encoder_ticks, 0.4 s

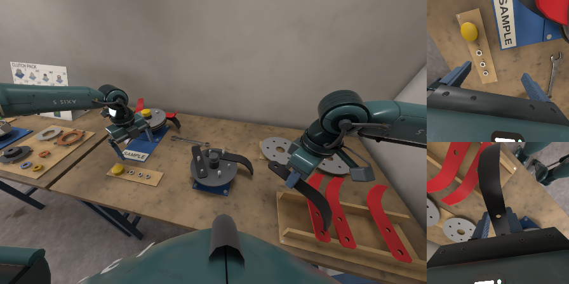R joints 99 57 -97 129 -85 88 29, 349 -202 177, 0 0 -100, -67 74 0, 36. L joints 109 51 -125 91 -78 70 -91, 497 322 115, 0 1 -100, 82 -57 -1, 110. Torso joints 442. Base. Camera 112 5 524, 73 4 -69, 6 -100 0
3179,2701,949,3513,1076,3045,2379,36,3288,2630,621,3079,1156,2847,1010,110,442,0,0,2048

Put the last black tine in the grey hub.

3166,2467,955,3400,1080,3021,2943,0,3283,2630,620,3079,1154,2842,1010,110,445,0,0,2048
